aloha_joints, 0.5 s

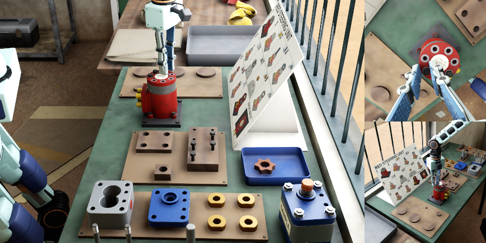R joints -22 31 -17 105 12 46 42, 505 73 969, 0 0 -100, -69 -72 0, 19. Torso joints 400. Base. Camera 314 -1095 1527, 16 83 -53, 98 -21 -2
[-0.382, 0.536, -0.293, 1.832, 0.212, 0.805, 0.741, 0.14, 0.400, 0.000, 0.000, 0.000]

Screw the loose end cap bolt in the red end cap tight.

[-0.178, 0.526, -0.016, 1.821, 0.016, 0.799, -0.223, 0.14, 0.400, 0.000, 0.000, 0.000]
